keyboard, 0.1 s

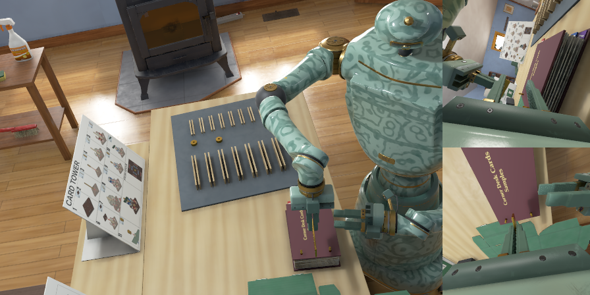R 74 1104 843, -3 98 -20, 100 3 -5, 4. L 149 1142 885, -97 2 23, 3 100 6, 43. Base. Camera 1257, -11 67 73, 99 16 0

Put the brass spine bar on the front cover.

R> a5 f1 w15 i1 e2 x4 L> a15 r5 s6 k3 q1 j1
